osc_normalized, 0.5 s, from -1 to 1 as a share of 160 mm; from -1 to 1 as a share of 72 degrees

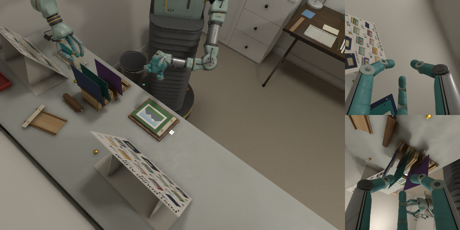R 466 -481 227, 37 45 -81, -79 62 -1, 40, tips 0 -28 147, 24 14 147, -24 14 146. L 520 -102 232, 88 -9 46, -38 46 81, 40, tips 0 28 146, 24 -14 147, -24 -14 146. Base. Camera 1270 -103 968, -56 9 -82, -1 99 12

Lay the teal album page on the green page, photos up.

[0.000, 0.000, 0.000, 0.000, 0.000, 0.000, 0.44, 0.000, 0.000, 0.000, 0.000, 0.000, 0.000, 0.000, 0.000, 0.000, -0.116, -0.184, 0.062, -0.035, -0.046, -0.052, 0.44, 0.000, 0.000, 0.000, 0.000, 0.000, 0.000, 0.000, 0.000, 0.000, 0.000, 0.000, 0.000]
